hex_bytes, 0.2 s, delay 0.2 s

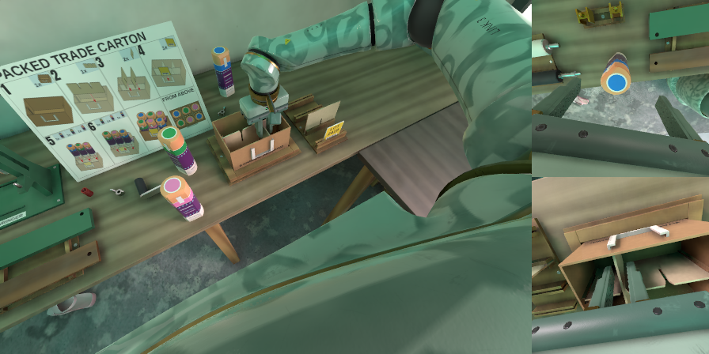R -4 496 423, 0 100 1, -88 0 -48, 20. L -725 377 -51, 0 100 -1, 99 0 13, 110. Base. Camera 584, 0 88 48, 100 0 0

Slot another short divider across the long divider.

8017F67D2800800800D1A800800800800800800000800800800
